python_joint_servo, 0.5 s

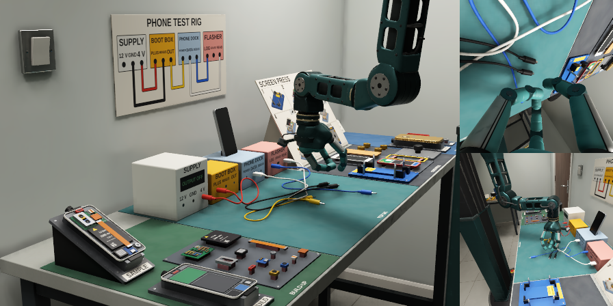R joints 19 -1 94 3 -93 93, 327 -169 60, -22 -56 -80, -29 -74 60, 16, tips 0 5 143, 19 11 153, -19 11 152. Torso joints 819. Base. Camera -381 1265 454, 57 -79 -22, -81 -59 -1
arm.servo_j([0.325, -0.018, 1.637, 0.055, -1.615, 1.623])
arm.gripper.move(0.016)
arm.move_thumb(0.000, 0.005, 0.143)
arm.move_index(0.019, 0.011, 0.153)
arm.move_middle(-0.019, 0.011, 0.152)
torso.move(0.819)
base.move(0.000, 0.000, 0.000)

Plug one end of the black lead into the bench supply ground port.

arm.servo_j([0.366, 0.014, 1.463, 0.093, -1.473, 1.606])
arm.move_thumb(0.000, 0.007, 0.139)
arm.move_index(0.018, 0.011, 0.153)
arm.move_middle(-0.019, 0.011, 0.153)
